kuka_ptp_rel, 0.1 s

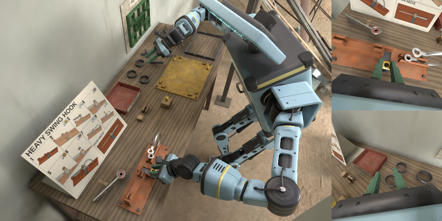R joints 108 78 -85 128 -138 49 58, 550 -327 160, 80 14 -58, 18 -98 0, 35. L joints 111 68 -99 108 -113 32 20, 589 307 60, 61 -35 -71, -50 -87 0, 21. Torso joints 382. Base. Camera 604 755 1001, -9 -63 -77, -99 14 1

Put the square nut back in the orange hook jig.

L: PTP_REL {A1 -0.20, A2 -0.27, A3 0.00, A4 -0.28, A5 -0.17, A6 -0.15, A7 0.10}
L: GRIP(0.0)
